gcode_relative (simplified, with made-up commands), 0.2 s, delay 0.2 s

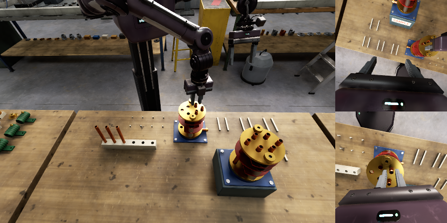R 480 49 209, 0 0 -100, 27 96 0, 23. L 478 270 348, 37 -13 -92, -34 -94 0, 82. Base. Camera 898 -288 736, -61 28 -75, 46 89 -4

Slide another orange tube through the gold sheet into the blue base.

T1 G91 G1 X0.5 Y-12.5 Z25.4 A0.0 B-0.1 C-11.1 S30.1
